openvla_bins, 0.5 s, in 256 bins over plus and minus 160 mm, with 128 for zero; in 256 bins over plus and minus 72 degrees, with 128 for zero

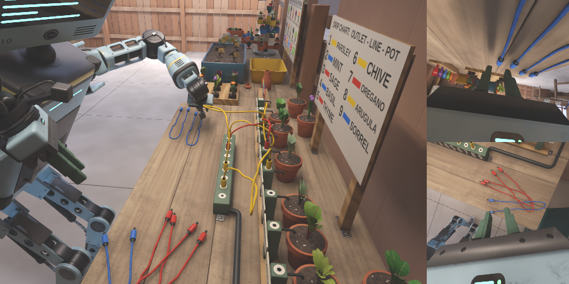R -249 53 505, 40 67 63, 46 45 -77, 27. L -49 -157 1310, 7 25 97, -99 -6 9, 27. Base. Camera 1370, 2 -86 -50

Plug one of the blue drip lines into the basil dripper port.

128 128 128 128 128 128 63 126 142 148 128 129 129 63 128 128 128
